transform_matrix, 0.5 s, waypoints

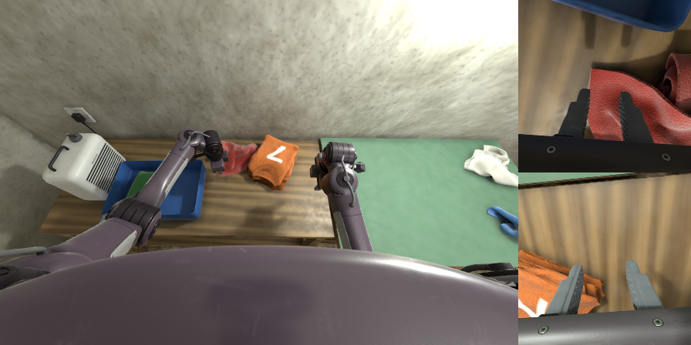R 444 -211 152, 14 0 -99, -99 0 -14, 44. L 566 172 45, 11 3 -99, 97 21 11, 30. Base. Head 0 60. Camera 122 0 779, 50 0 -87, 0 -100 0
right matrix: -0.004 -0.990 0.138 0.444 -1.000 0.003 -0.004 -0.211 0.004 -0.138 -0.990 0.152; gripper: 0.044
left matrix: -0.214 0.971 0.108 0.566 0.977 0.212 0.032 0.172 0.008 0.113 -0.994 0.045; gripper: 0.030
base: 0.000 0.000 0.000
head: -0.001 1.048

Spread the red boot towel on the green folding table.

right matrix: -0.004 -0.990 0.138 0.444 -1.000 0.003 -0.004 -0.211 0.003 -0.138 -0.990 0.152
left matrix: -0.182 0.981 0.070 0.566 0.983 0.181 0.015 0.171 0.002 0.072 -0.997 -0.004
head: 0.000 1.047
